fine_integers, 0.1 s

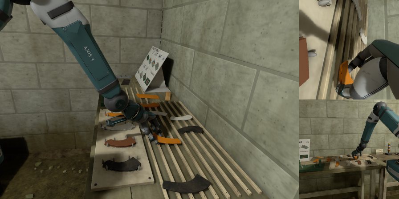R 231 -560 28, -31 -48 -82, 82 -57 2, 16, tips 15 26 124, 15 70 125, 6 44 66. Base. Camera -333 -396 425, 90 -20 -38, -19 -98 5
23071,-55977,2788,24407,12598,-7502,1574,1493,2617,12394,1522,7016,12491,631,4365,6585,0,0,0

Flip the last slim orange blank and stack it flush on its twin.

23702,-55706,4430,25113,11294,-6284,109,1638,3802,12126,1663,5837,12210,630,4362,6412,-5,0,-5
